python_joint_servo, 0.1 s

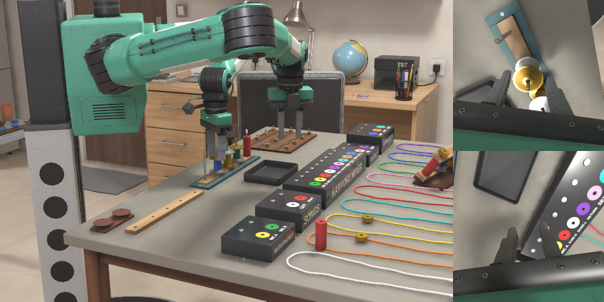R joints 109 43 -113 115 -81 75 -23, 505 -176 151, 0 0 -100, 100 0 0, 34. L joints 94 5 -106 121 86 -75 136, 322 -56 72, 0 0 -100, -35 94 0, 53. Torso joints 589. Base. Camera 156 -1776 569, 11 96 -27, 99 -12 -2
right.servo_j([1.899, 0.756, -1.972, 2.006, -1.411, 1.312, -0.395])
right.gripper.move(0.034)
left.servo_j([1.638, 0.083, -1.842, 2.109, 1.505, -1.314, 2.379])
left.gripper.move(0.053)
torso.move(0.589)
base.move(0.000, 0.000, 0.000)

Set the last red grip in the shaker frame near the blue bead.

left.servo_j([1.675, 0.091, -1.789, 2.119, 1.564, -1.343, 2.372])
